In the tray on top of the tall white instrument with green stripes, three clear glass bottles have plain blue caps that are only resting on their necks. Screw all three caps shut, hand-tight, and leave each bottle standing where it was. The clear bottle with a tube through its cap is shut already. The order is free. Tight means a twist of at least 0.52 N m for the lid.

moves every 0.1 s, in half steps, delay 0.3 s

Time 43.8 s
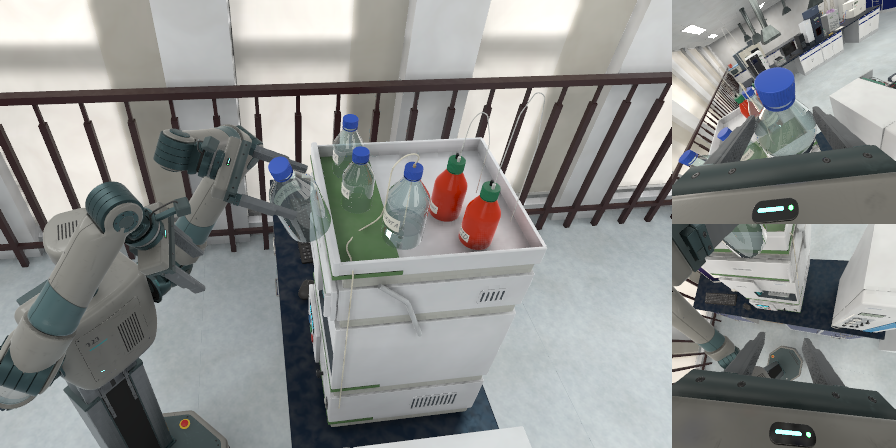C544 R438706422532590530519525405070e371710372 L487685458594534493482530406105e445707530

R496498500 L426624447514536508500e535528510
R501496509 L427624452515536506500e532526506
R509494521498500499500 L429622457515536506500e533526502
R518490537 L435612463516532504500e529522498
R525488546497502497500 L443596469513528505500e526520495
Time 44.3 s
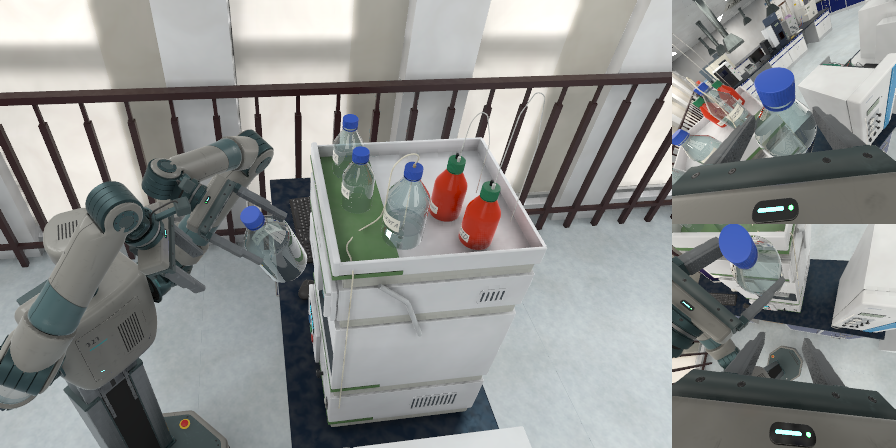C544 R438706422532590530519525405070e371710372 L473709446588540473458536417105e451713533

R525488546 L457572479511522504500e520514493
R518490535 L469548486507514503500e516510493
R507492520 L480526490e510506496
R500496506
hold
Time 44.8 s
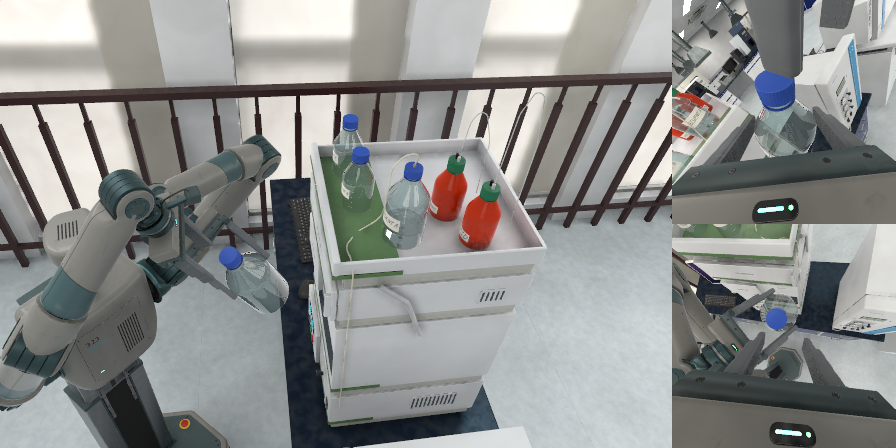C544 R443704429532590528518523405070e373708381 L462731438579546459441542431105e456717533

hold
hold
hold
L494496504501502498500
L495496502
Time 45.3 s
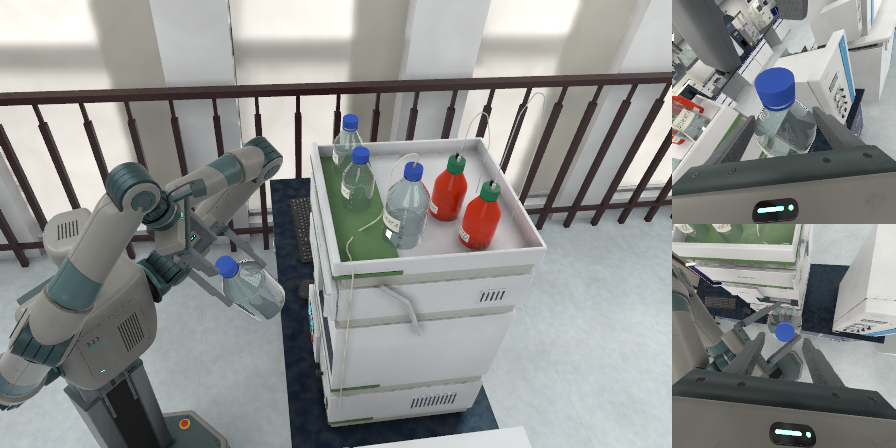C544 R444704431533590528518523404070e374708385 L460735437577547458438543434105e457717532

R495498502
hold
hold
hold
hold
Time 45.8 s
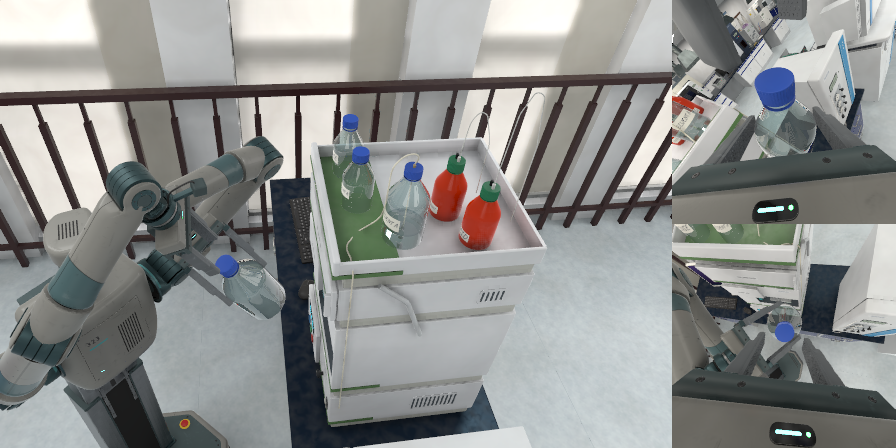C544 R445704431533590528518523404070e374708385 L460735438577547457438543435105e457717533

hold
R503518503
R512538507
R523562513499500502500
R526570515
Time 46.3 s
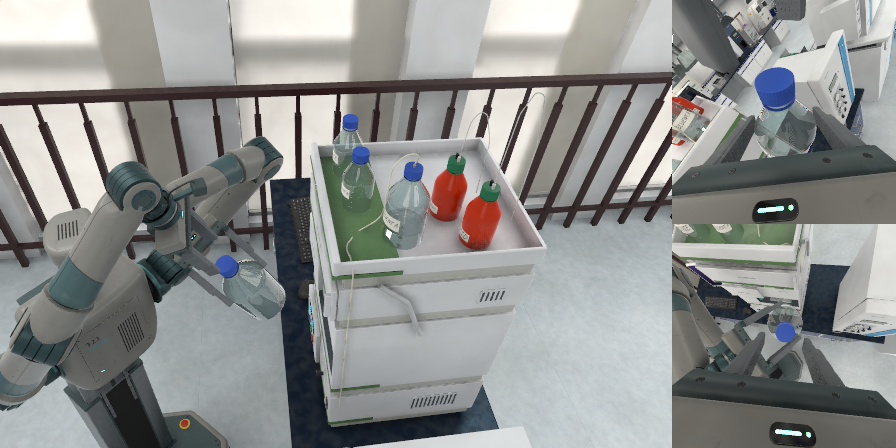C544 R445704431533590528518523404070e374708386 L460735437577547457438543435105e457717533

R522564515
R514548514
R503526510
hold
hold
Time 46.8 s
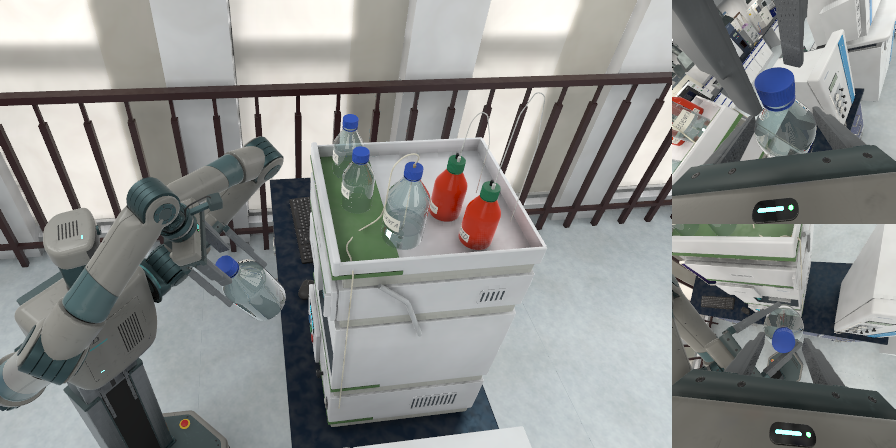C544 R450715434532590528518523404070e378713379 L460735437577547457437543435105e457717533

R494498500501500498460
R496498499500500500460
R496500499500500500481
hold
R496498500502502501500
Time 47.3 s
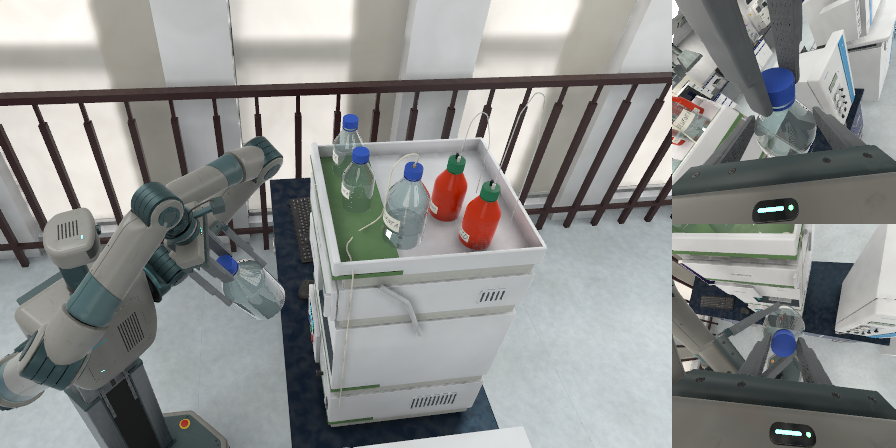C544 R450718435533590528518523404041e379714377 L460735437577547457438543435105e457717533

R494498500509520506500
R494498500516544513500
R494498500529580524500
R494498498539606533500
R494498498545626537500e477480504
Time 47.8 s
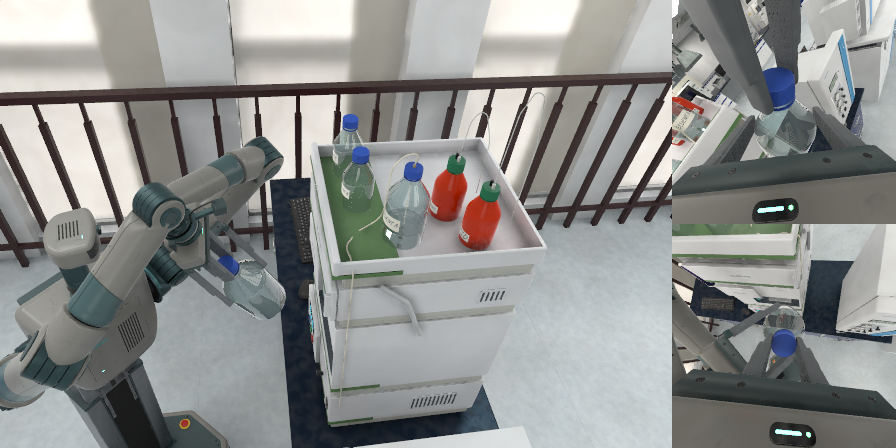C544 R451718435532590528513525404041e380714377 L460735437577547457437543435105e457717533

R496498499547632540500
R496498500548636541500
R494498500548636541500
R494498500548636541500
R494496498547632538500e473478509
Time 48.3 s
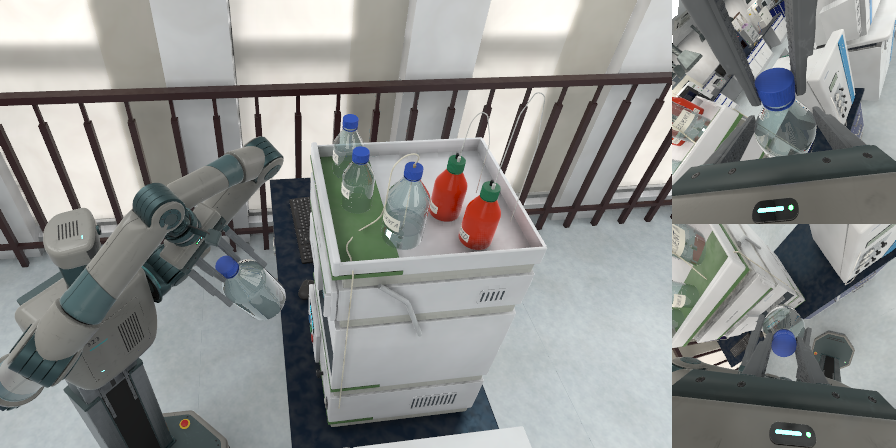C544 R451718435532591528439542433041e376711378 L460735437577547457438543435105e457717533

R496496499539608533500
R494498500492480493500
hold
hold
R496500499487464489500
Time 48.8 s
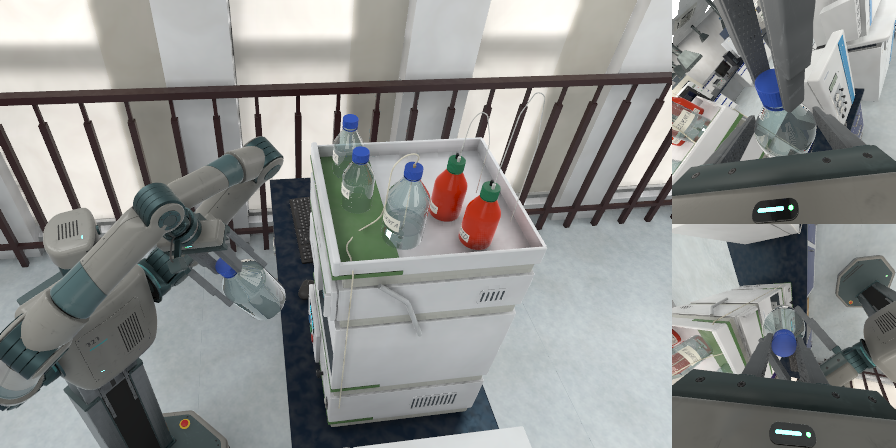C544 R450718435532590528405530511041e371708379 L460735437577547457437543435105e457717533

hold
R494498500500500500500
R492498499505514504500
R494498500512532509500
R494498500518552516500
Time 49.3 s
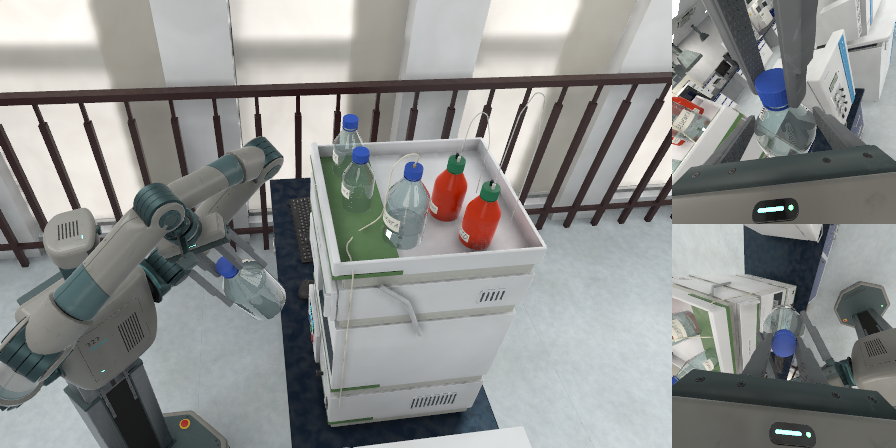C544 R451718435532591528408537485041e373709379 L460735437577547457438543435105e457717533

R494498500524566520500
R496498499525574523500
R494498500527578524500
R494498498527580524500
R494498500527580524500
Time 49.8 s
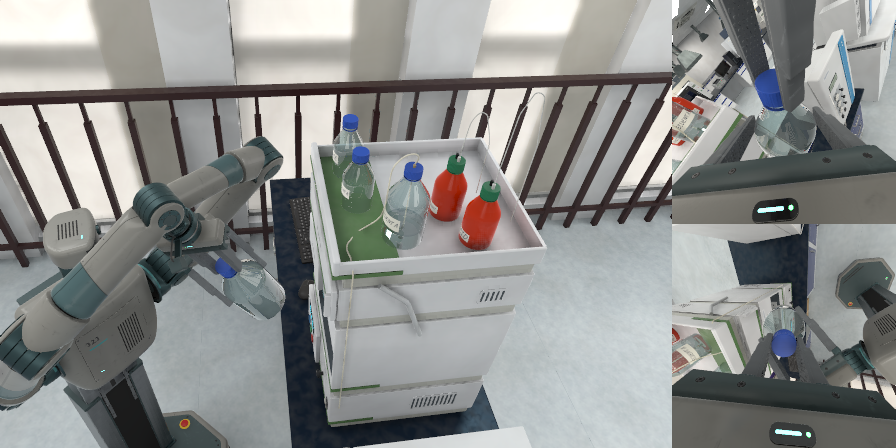C544 R450718435532590528405529515041e371708379 L460735437577547457437543435105e457717533

R494498500527580524500
R494498500527580524500
R494498498529580524500e485486516
R494498498529580524500
R494498498527580524500
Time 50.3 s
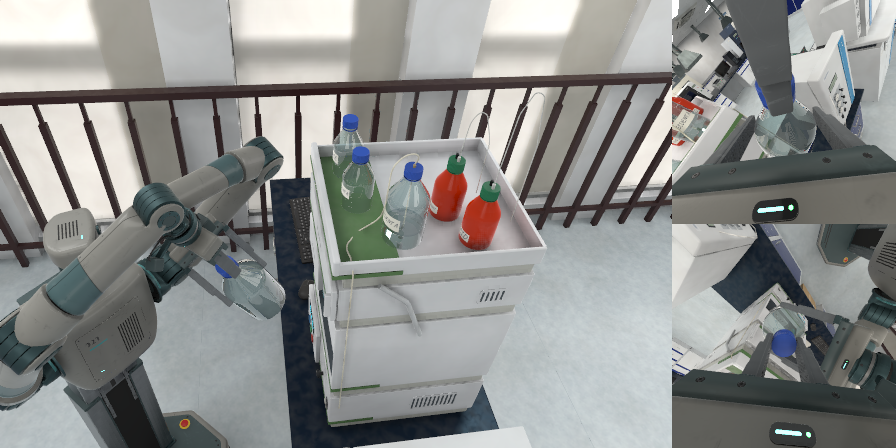C544 R450718435532590528425506566041e369706380 L460735437577547457437543435105e457717533

R494496498526580526500
R494496500526580526500
R494498500526580526500
R494498498527580524500
R494498498527580524500
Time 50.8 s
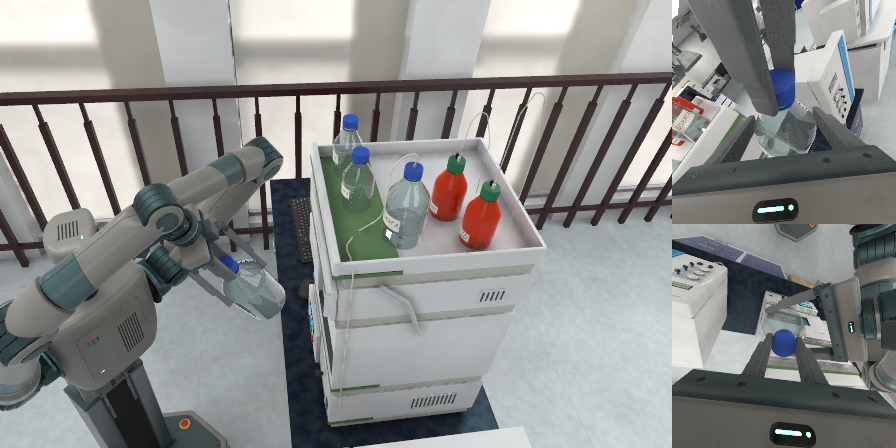C544 R450718435532590529472480594041e365703383 L460735437577547457437543435105e457718533

R494496498527580524500
R493496497526580526500
R494496498526580526500e488488525
R494496498526580526500
R494496498526580526500
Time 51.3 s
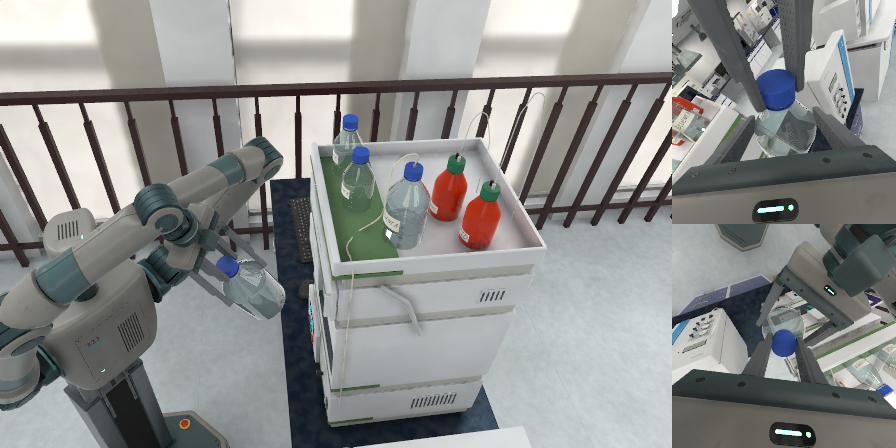C544 R451718435532590529529462588041e362701385 L460735437577547457437543435105e457718533

R494498498526580526500
R493498497526580526500
R493496497526580526500
R493496497526582526500
R494496498526578526500
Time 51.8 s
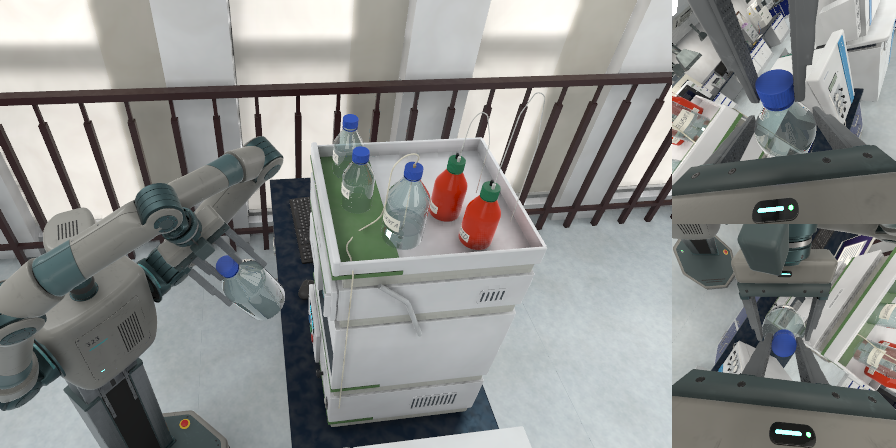C544 R451718436532590529572457555041e359699389 L460735437577548457437542435105e457717533

R496498500497490497500 L496496500501500498500
hold
hold
hold
L491496496502506501500
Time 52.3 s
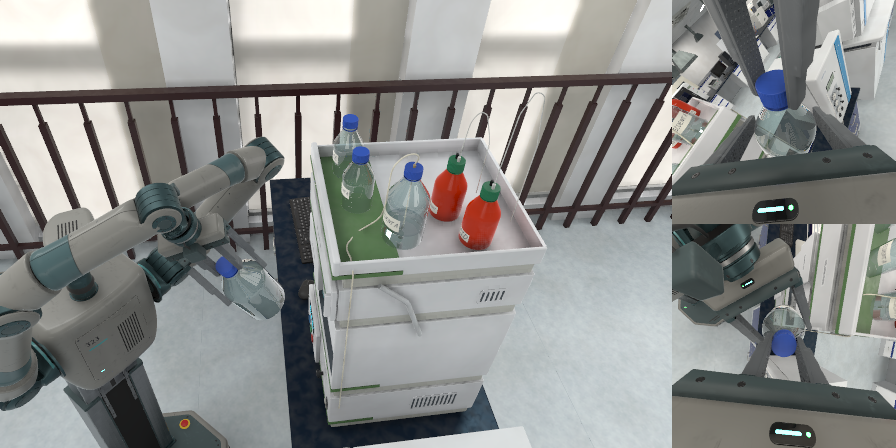C544 R451718436532590529592463515041e357697393 L460735438576548457437542435105e458718534

R493498502496494499500
R492498503498500499500
R493498502501504503500
R494500500503508503500 L494498500503506499500
R494500498505510504500
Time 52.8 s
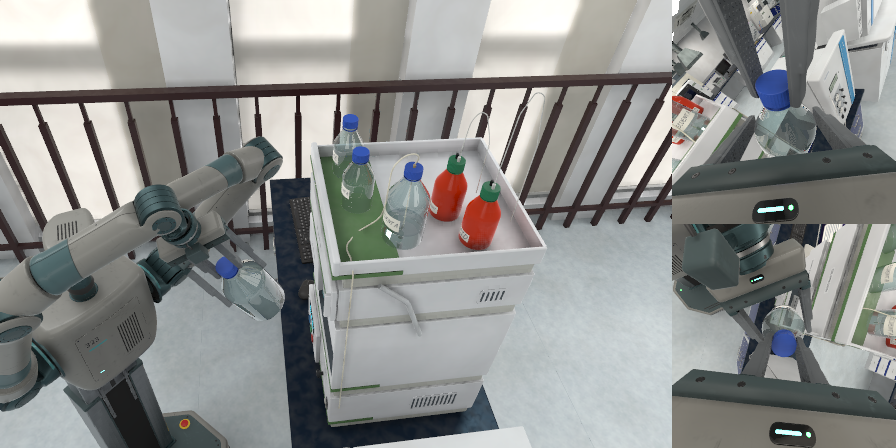C544 R451718435532590529588460526041e358698391 L460735437577547458438542434105e457717532

R495500496503512503500
R494498498503510503500
hold
L495494502
L495494502
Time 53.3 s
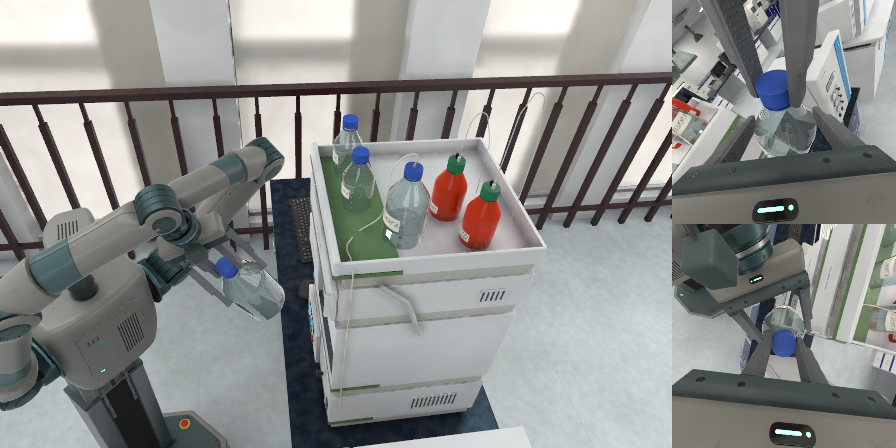C544 R451718435532590529590461521041e357698391 L460735437575549455435542437105e458718533

hold
hold
hold
hold
hold
R493498497
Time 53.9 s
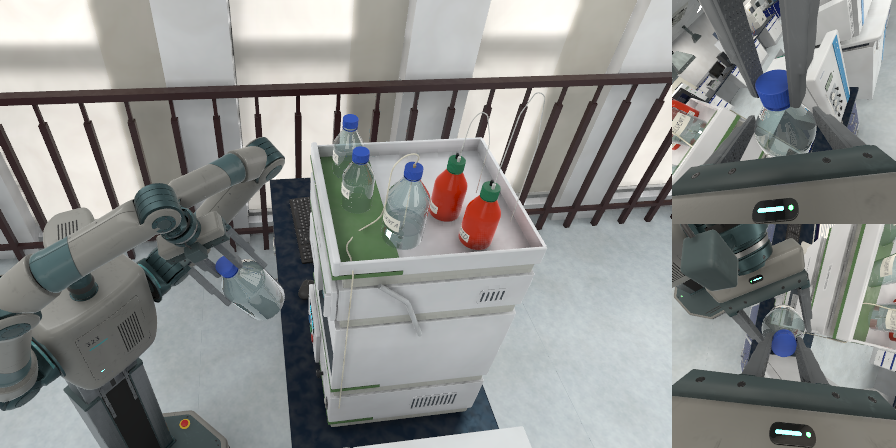C544 R451718435533590529590461520041e357697391 L460735437575549455434542438105e458719534

hold
L496494500498494495500
hold
hold
R494498498503506503500
hold
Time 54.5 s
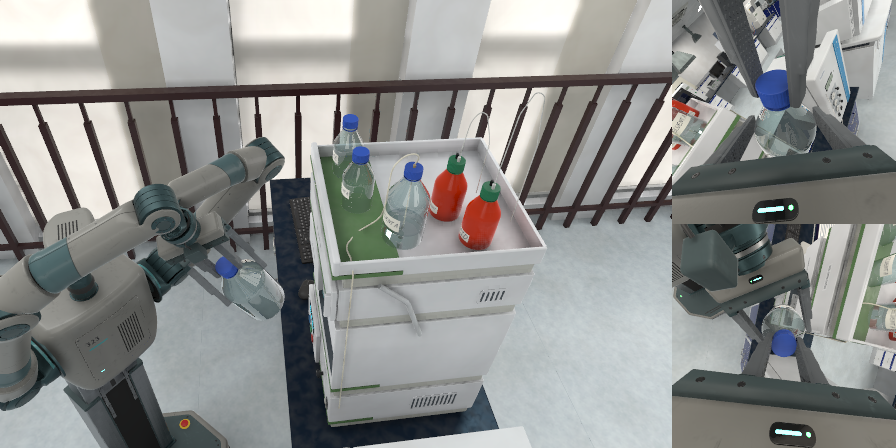C544 R451718435533590529590461520041e357697391 L460735437575549455434542438105e458718533

R494498498503506503529
hold
R494498500501504503500
hold
R491488496 L494496500
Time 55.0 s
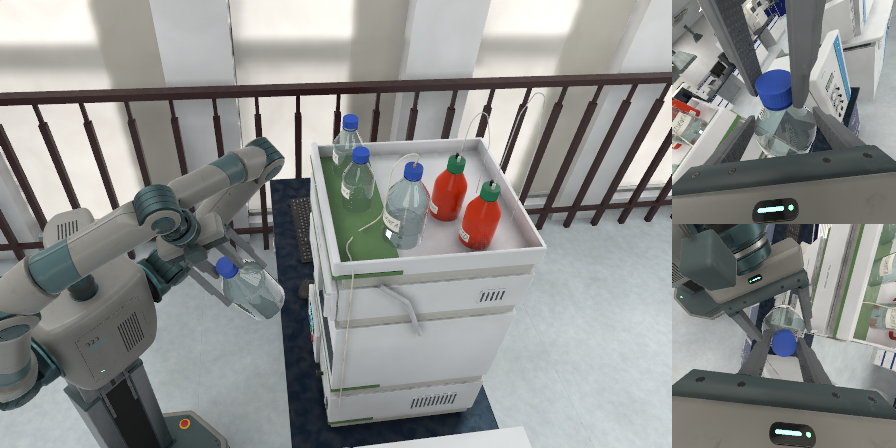C544 R451718435533590529590461519064e357697391 L460735437576548456436542436105e458718533

R484472492
R472448478 L499490504500500500500
R456430463 L502480505498496499500
R445430448 L513458511496490499500
R441448438e473492481 L528432517493482497500
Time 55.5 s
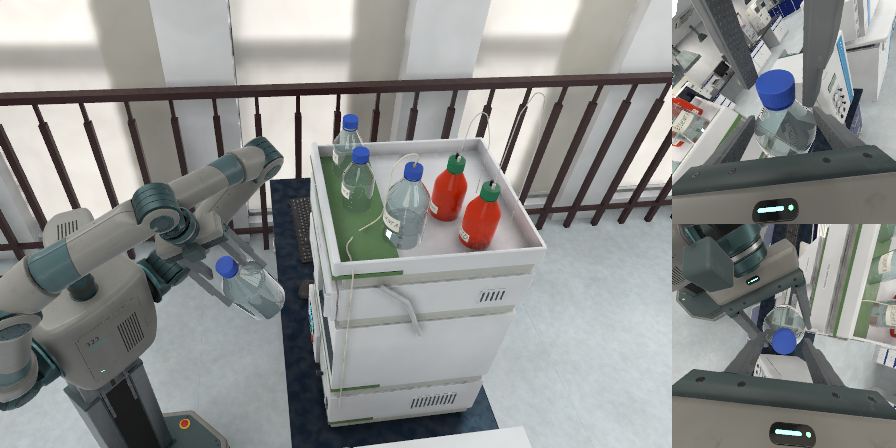C544 R450716434532590529591462518070e357697391 L460735437577547456437543435105e457718533

R446472440 L541406527489476496500
R459490451 L553386534487470495500
R471498469495488496500 L561374541485466494500e474480500
R484500487488470491500 L567370548483462493500e469476496
R493500497478440480500 L569368553484462492500e469472492
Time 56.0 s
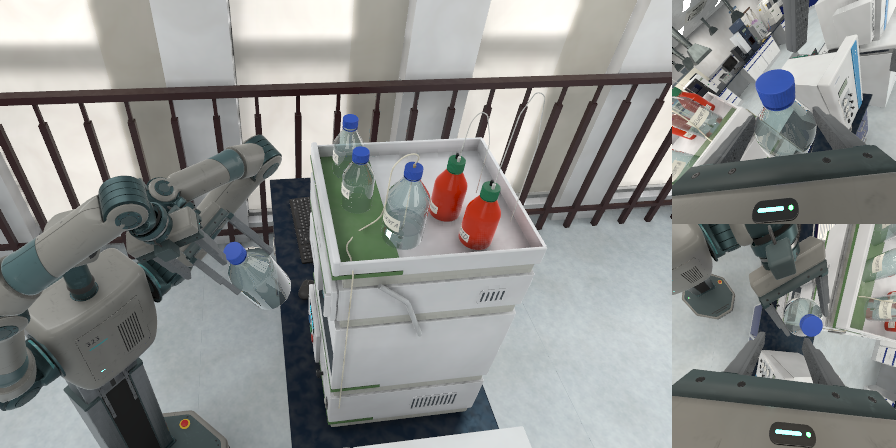C544 R442706425532590529591462518070e353696389 L464726440580546461442541429105e456716533

R496498500466408472500 L569370555487462490500e469472486
R496498500458384464500 L570370558487462490500e469470481
R494498498453372460500 L570372558488462491500
R493498497454368458500 L569372560489460489500
R493498497452366457500 L569376564489462489500
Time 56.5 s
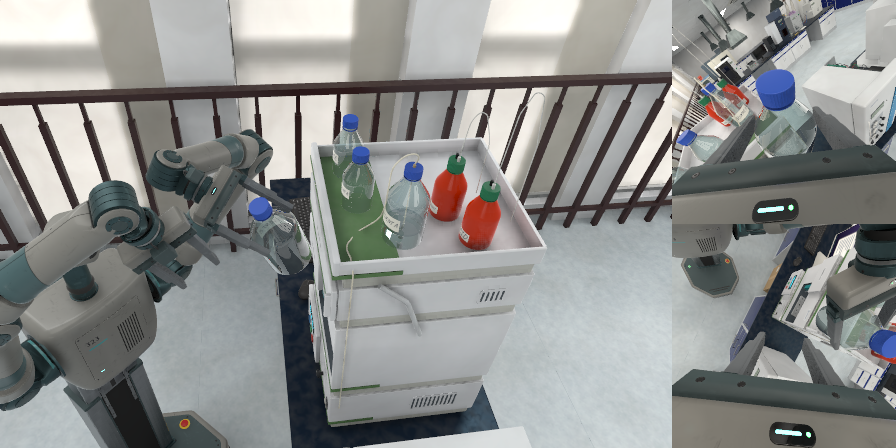C544 R439706422532590528574457552070e351696385 L480700450589540480465534413105e450712532

R494500500452364457500 L570380568492460488500
R494498500452364457500e527518481 L572382574492462488500
R495498502452364457500 L576388580493460486500
R496498500452366457500 L578392585493462484500
R496498500452366457500 L579398589495462485500
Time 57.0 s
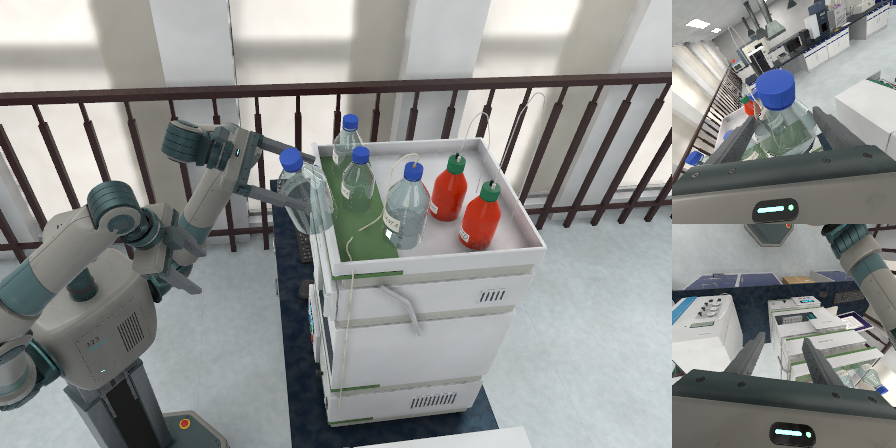C544 R439706421532590528489474596070e356700379 L495676462594535502491528405105e444706527

R494498498452366457500 L580404592496462483500
R494500498452366457500 L582416597498462484500
R494500500452366457500e526518489 L585426600498462484500
R494500500452364457500 L587442607498464484500
R493498502452364457500 L589456613498464484500
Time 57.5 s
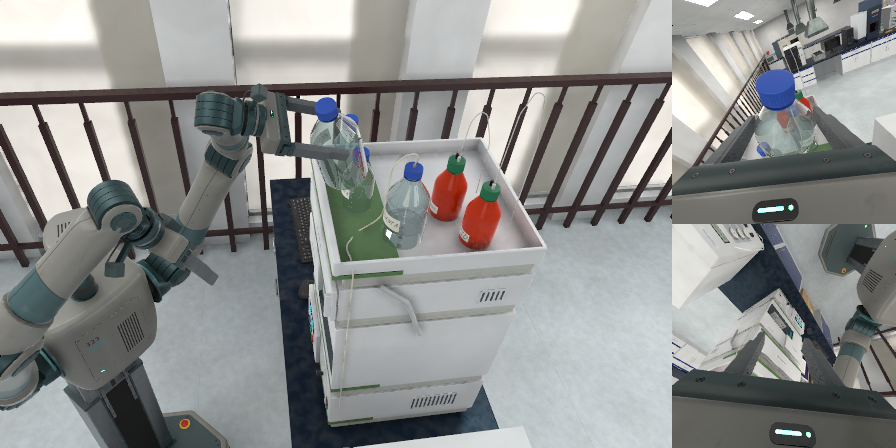C544 R439706421532590528414516548070e361703376 L512656480593528525519524405105e439701518

R494498500452364457500 L587476616495466485500
R495498502452366457500 L590498615494468487500
R496500500452366457500 L587520612493472491500
R494498500452366457500e523514501 L585540605491474494500
R494498498450366457500 L579560598490476498500
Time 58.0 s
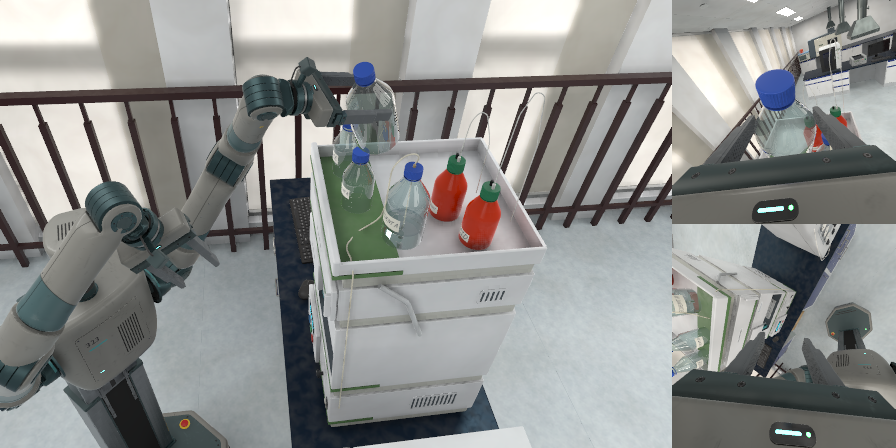C544 R439706421532590529423543453070e366707373 L531647502586522547543518412105e441702510

R492498499450366457500 L574578590486480503500
R492498499455376461500 L567592580483482506500
R492500499463396468500 L564606573479484509500
R494498500473426476500 L559616562478486513500
L557626553474486516500
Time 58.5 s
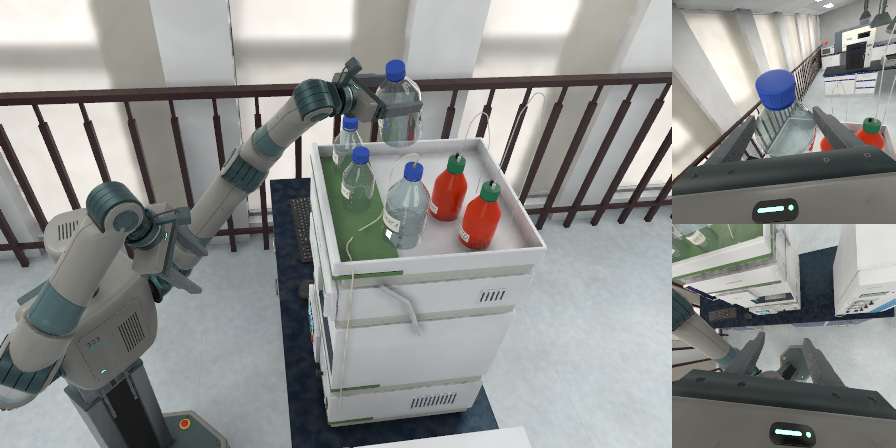C544 R439706421532590529506528404070e370710373 L548658523577525559558511419105e450708510

R494498498 L548630543474488518500
L539630531473490519500
L528622522476492518500
L520612514479494515500
L510596508485494511500
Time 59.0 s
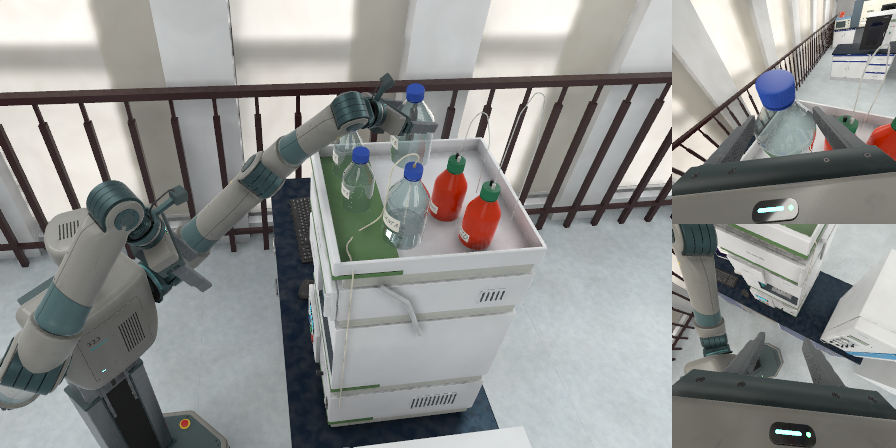C544 R439706422532590528547511412070e373711373 L560680534569540560565504424105e460716514

L503580503
L497558501
L494540500
L492524499499500502500
L491510496
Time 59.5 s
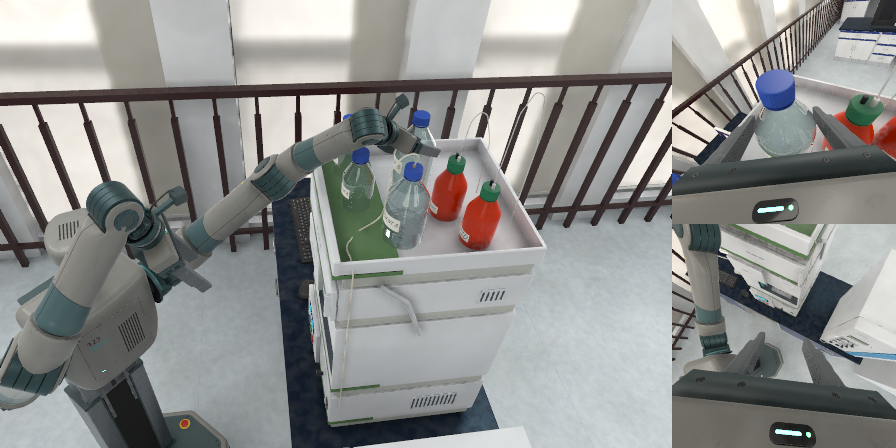C544 R439706421532590528547511413070e373711372 L566704537561555557568501427105e467724523

L493508497499500504523
Le500498494
hold
hold
L496498500500500500500
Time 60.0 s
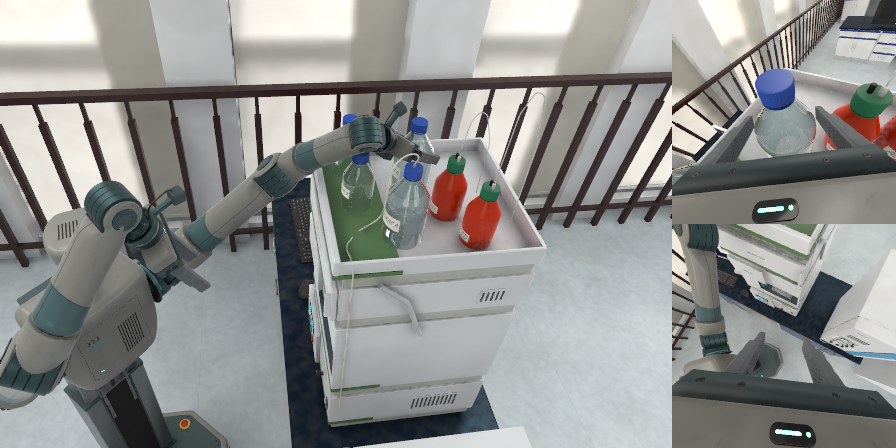C544 R438706421532590528547511412070e373711372 L566709537561556557568500427127e468727529

hold
hold
L492496499
hold
hold
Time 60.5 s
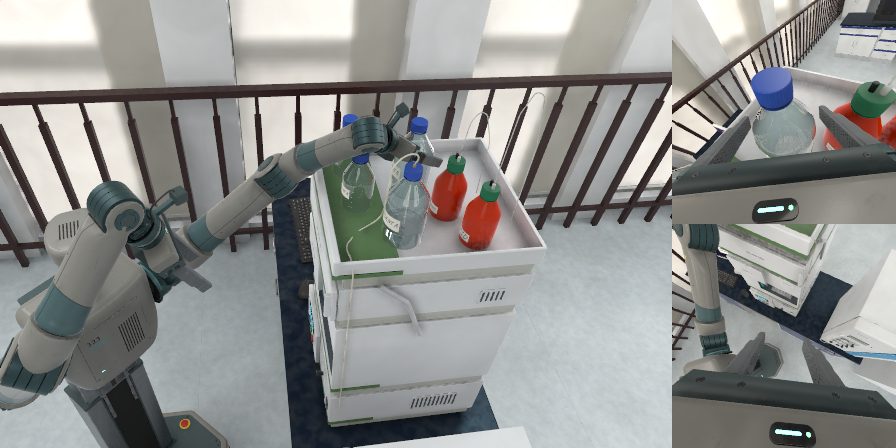C544 R439706421532590528547511412070e373711373 L566710537560556557568501427128e468727528

hold
hold
L496498500
hold
hold
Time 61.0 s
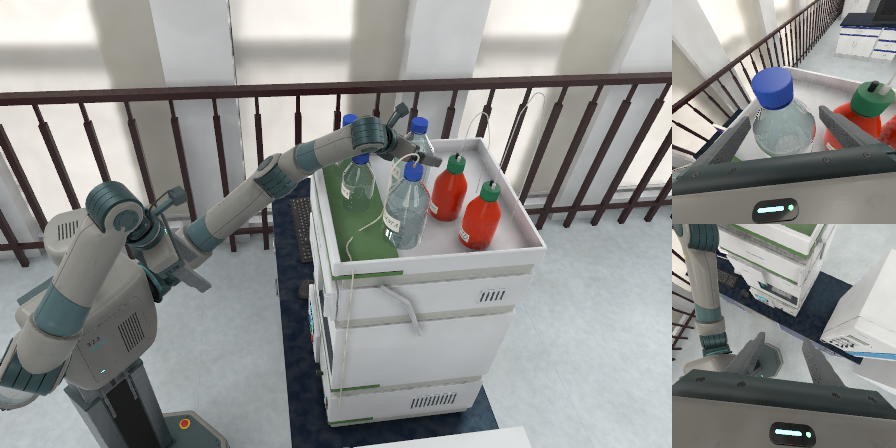C544 R439706421532590528547511412070e373711373 L566709537560556557568501427128e468727528

R496500500
R496500500
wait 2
R492500514 L485488494
R487504533499498502500 L475474488
R482510568497498503500 L454448475
R474514597496498505500 L436426466
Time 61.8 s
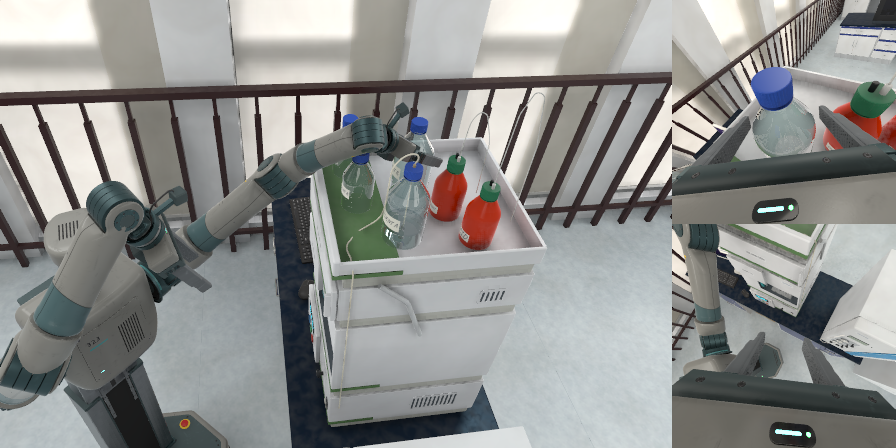C544 R439706422532590528547511412070e373712373 L566710537560556557568501427128e468727528

R470518624496500505500 L420406458
R467520638495500507500 L413400453500502500500
R467522642495500507500 L421406454501508498500
R469522638495500507500e511484591 L436418462500514496496
R472520625498500506500 L459436479500526494500
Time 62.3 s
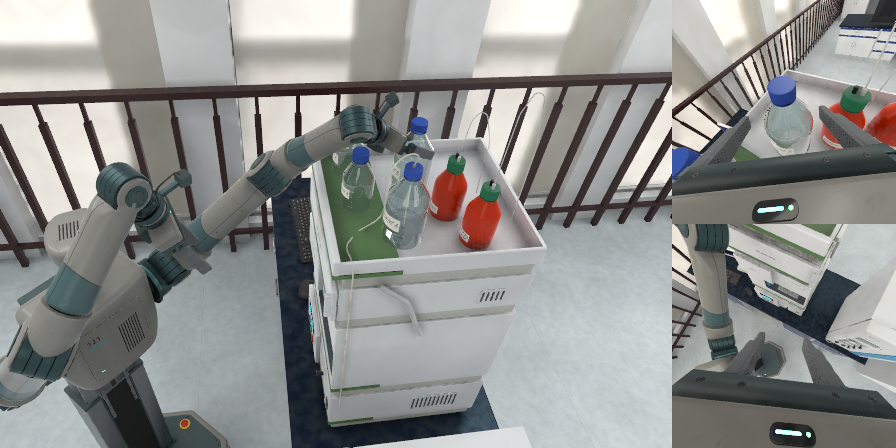C544 R436709438530592527547510412070e374710379 L557698532560556557568501427128e464722523

R478516610498500506500 L474444496500536489497
R482512583 L480450512501544487500
R485508559 L477450521501548487497
R487504532 L469454531501548487500e474514604
R490500509500498500500 L456460534501548487497e474524610
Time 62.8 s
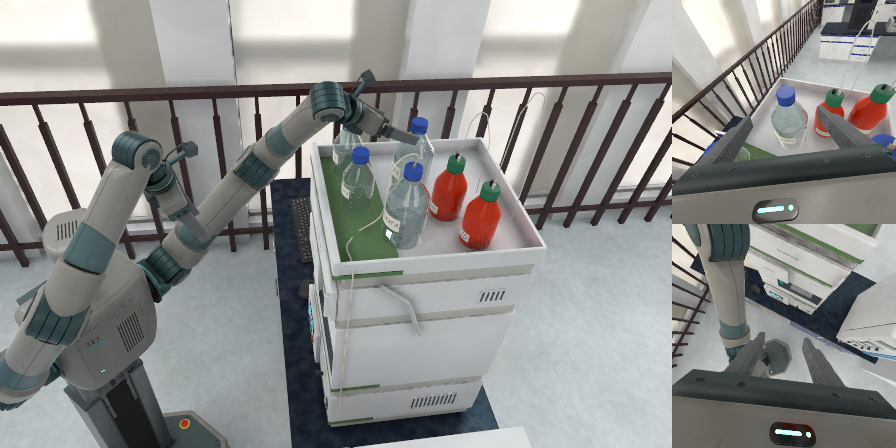C544 R431713463526594524547510412070e376707395 L547683526570554547556499417121e457714522

L446474543501548487500
L438492553501550487497
R496500500500500500500 L432516563501550487500e504588631
L426536572499550487500e520610624
L421556574498548488500e535628606
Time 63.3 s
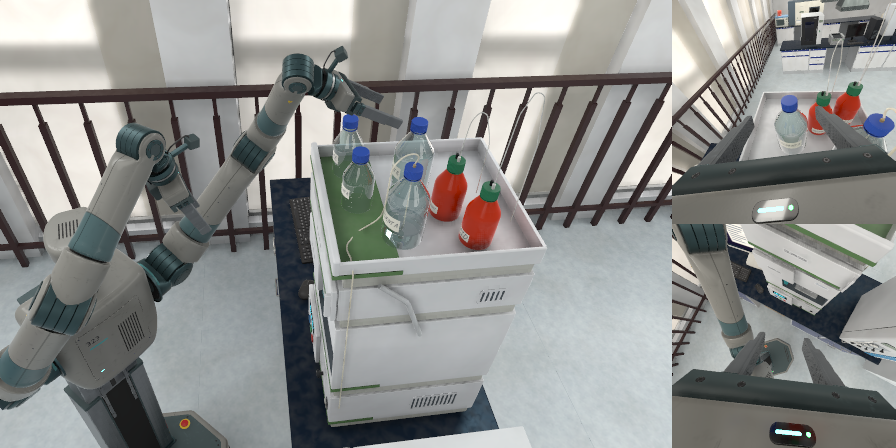C544 R430714468525594524547509412070e377707400 L542676532585548524530496405115e452717543

L419570573500546489497e539634591
L417582568500542489500e536636579
R494498493 L417590564502542490500e523634573
L418598560501542492500e514632568
L421600557501542492500e502630565
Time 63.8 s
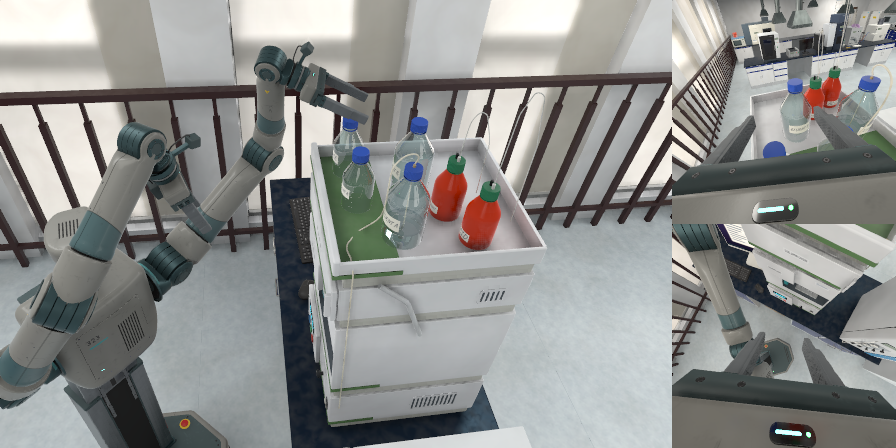C544 R430714469525594523547509412070e377707401 L527685547592539491492495400109e455738567

L427602553499544491500e499626558
L434598547499544491500
L448578533501542492500
L460556521500536494500
L474530507502528494500
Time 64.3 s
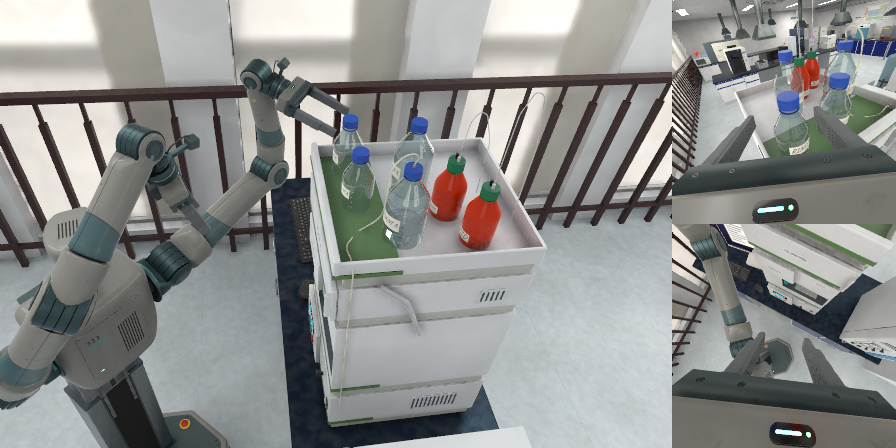C544 R430714468525594524547510412070e377707400 L513702557589532468467497406109e457764581

L483514500501520496500
L491504496501512498500
hold
hold
hold
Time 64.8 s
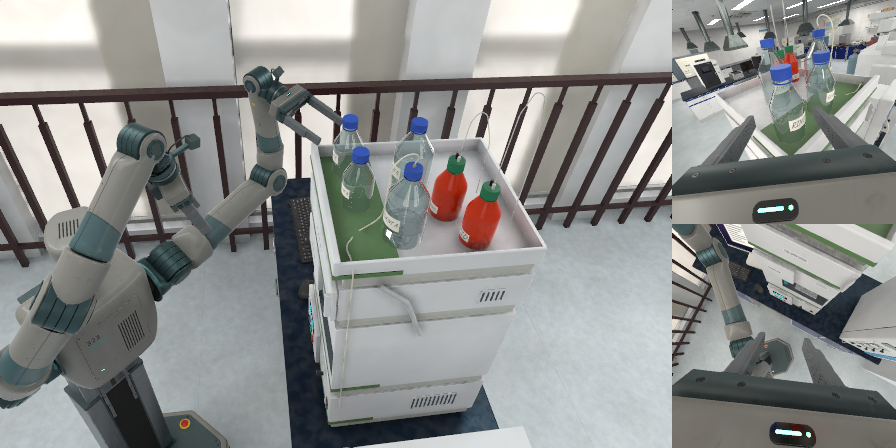C544 R430714469525594524547510412070e377707400 L506714562580528447445501416109e455778587

hold
hold
L509500488
L526504478
L554514461
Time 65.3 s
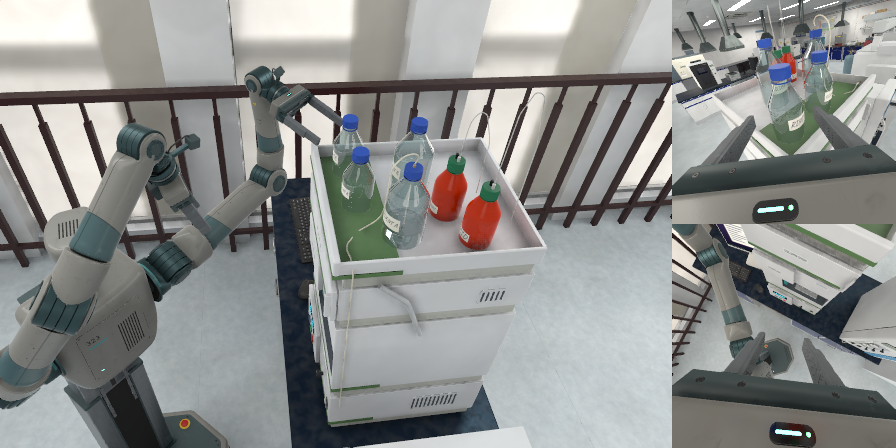C544 R430714469525594524547510412070e377707400 L506714562579528446444500417109e455779587

L574522448
L580526444
L572524449
L552518460
L533512472
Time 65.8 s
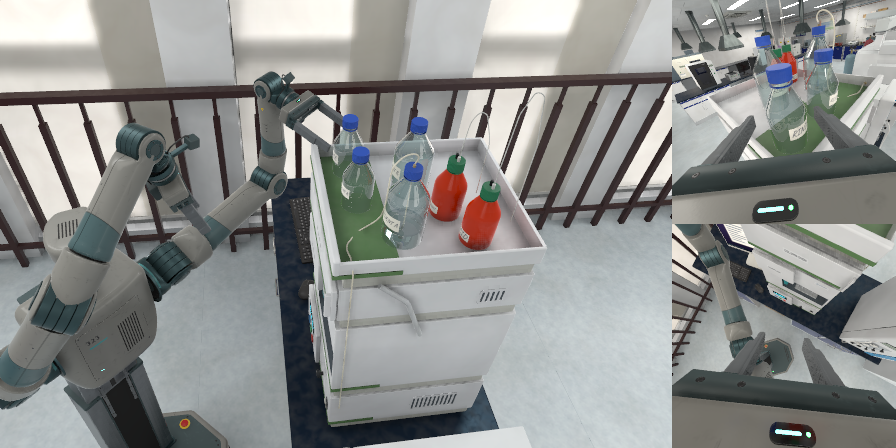C544 R430714468525594524547510412070e377707400 L515717556579528446444500417109e456781587

L515504484
hold
hold
L496498499500498500460
L496498499500498500460
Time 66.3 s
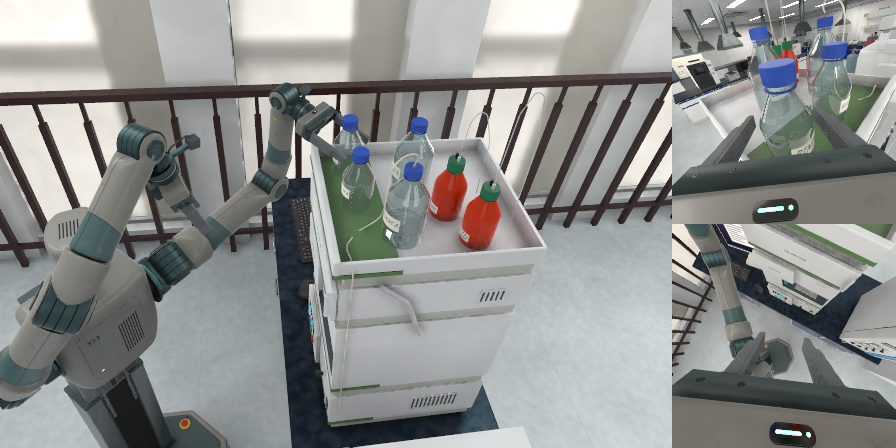C544 R430714469525594524547510412070e377707400 L525720549579528446444500417109e456784587

L496498499500500500460
L496498500500500500460
L496498500500500500490
L496498500500500500490
L496498500500500500490
hold
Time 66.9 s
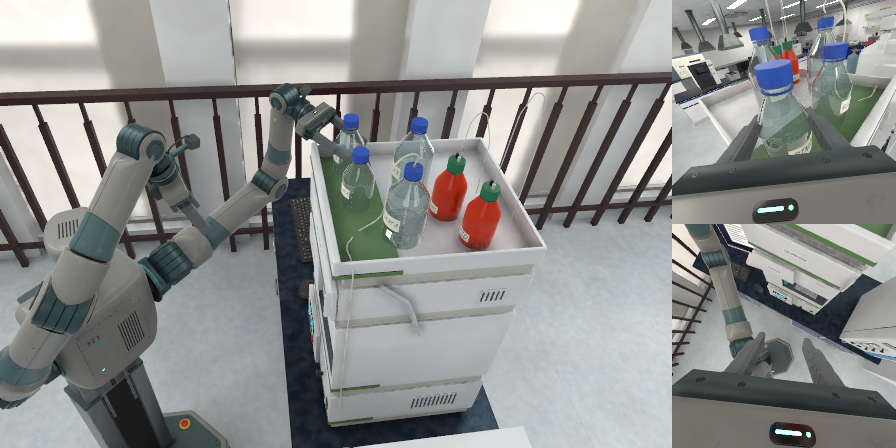C544 R430714468525594524547510412070e377707400 L525720549580528446444500417082e456784587

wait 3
L496488500
L496478499
L494456498
L493432497
L488404493
L481384488
L465376475501502498500
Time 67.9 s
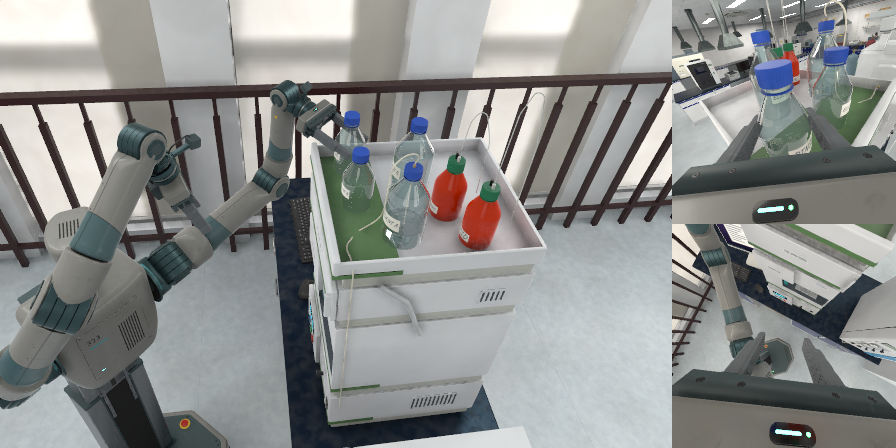C544 R430714469525594523547509412070e377707400 L526717549580528446444500417082e457782586

L443378460501506496500
L416408441504512495500
L393444423506516491500
L379486415507520492500
L374514411509524493500e497518512
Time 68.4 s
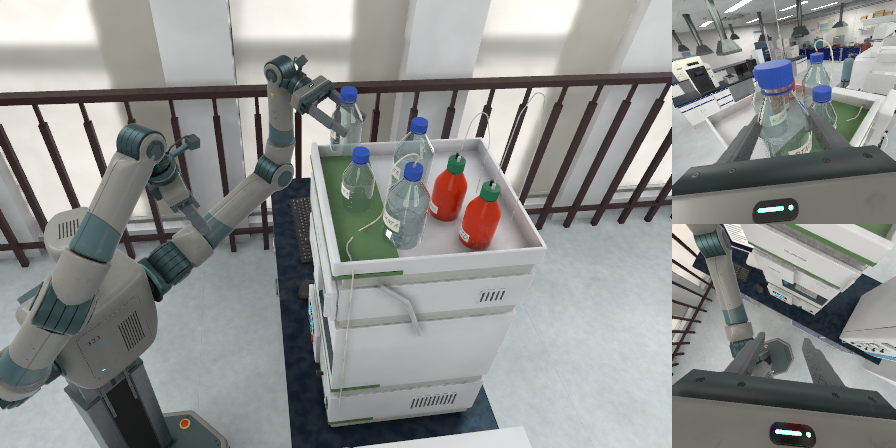C544 R430714468525594524547510412070e377707400 L521696545578528444442501419082e461762576

L375536409511526494500
L375546409510528496500
L375552408513530494500
L375556408512532496500
L378560406513532494500
